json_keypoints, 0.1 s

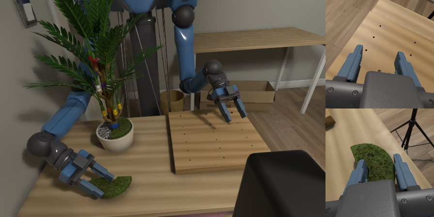R 767 -170 748, 34 75 -56, 91 -42 0, 50. L 581 321 809, 79 20 -59, 25 -97 0, 60. Base. Camera 1165 -5 1264, -84 6 -55, 11 99 -6
{"right": {"points": [725.7, -260.3, 814.8, 735.1, -155.3, 747.8, 798.8, -184.3, 747.7]}, "left": {"points": [486.3, 297.2, 879.1, 590.6, 282.0, 809.0, 570.7, 360.0, 808.7]}, "base": [0.0, 0.0, 0.000]}

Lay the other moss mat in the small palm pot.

{"right": {"points": [700.7, -264.0, 828.1, 721.0, -160.8, 761.1, 779.7, -194.7, 761.0]}, "left": {"points": [486.0, 297.2, 879.2, 590.3, 282.1, 809.2, 570.4, 360.0, 808.9]}, "base": [-0.1, 0.0, 0.000]}
